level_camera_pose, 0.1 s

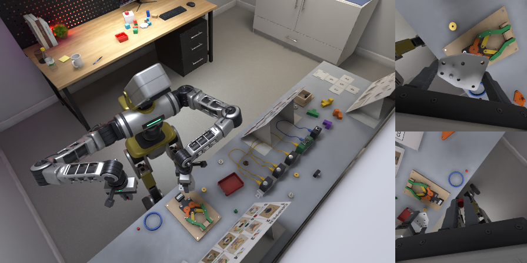R -325 955 440, 0 100 0, -100 0 -4, 12. L -101 1112 585, 0 100 0, -4 0 -100, 87. Base. Camera 1303, -4 78 63, 100 5 0
R419739360500600500400500496012 L475778396500600500496500400087 B500500500

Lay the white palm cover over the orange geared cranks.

R419739360500600500400500496000 L475782394500600500461500408077
